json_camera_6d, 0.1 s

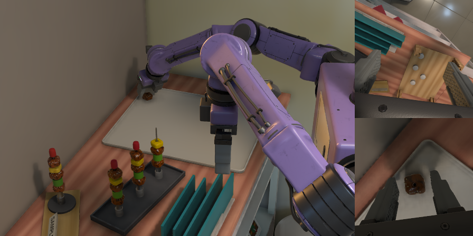R -104 -98 2026, -23 43 87, 88 -29 38, 48. L 91 65 1131, 3 83 56, -11 56 -82, 94. Base. Camera 1089, -3 -83 -56
{"right": {"position": [-0.104, -0.098, 2.026], "rotation": [-0.414, -0.854, 0.315, 0.880, -0.287, 0.379], "gripper": 0.048}, "left": {"position": [0.091, 0.065, 1.131], "rotation": [0.994, 0.041, -0.106, -0.110, 0.557, -0.823], "gripper": 0.094}, "base": [0.000, 0.000, 0.000]}

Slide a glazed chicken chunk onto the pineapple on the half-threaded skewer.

{"right": {"position": [-0.106, -0.086, 2.039], "rotation": [-0.414, -0.855, 0.314, 0.879, -0.286, 0.381], "gripper": 0.048}, "left": {"position": [0.091, 0.065, 1.131], "rotation": [0.994, 0.040, -0.106, -0.110, 0.557, -0.823], "gripper": 0.094}, "base": [0.000, 0.000, 0.000]}
